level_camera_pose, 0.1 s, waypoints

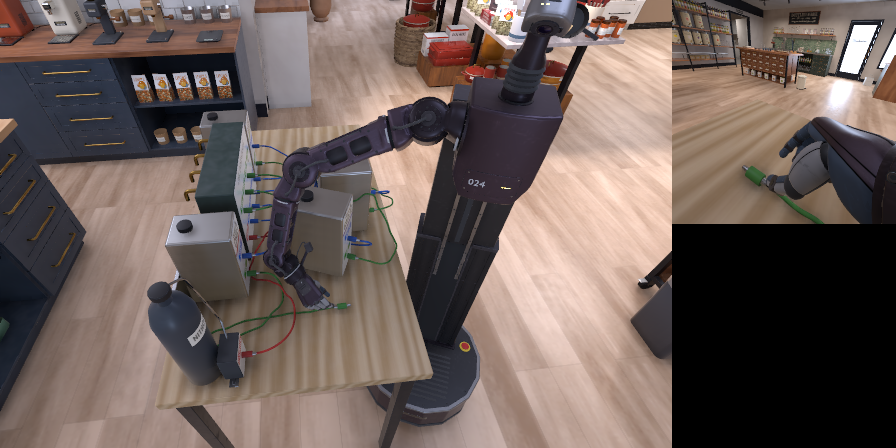R -23 908 586, 56 81 17, 35 -5 -94, 15, tips 13 20 104, 13 59 105, 5 37 62, -8 34 55, -18 33 50. Base. Camera 1830, 0 71 70, 100 0 0
R494727396556581517535495406015t500500500i500500500m500500500r500500500l500500500 B500500500

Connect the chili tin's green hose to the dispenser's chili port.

R495731397557579522540497408017t500499500
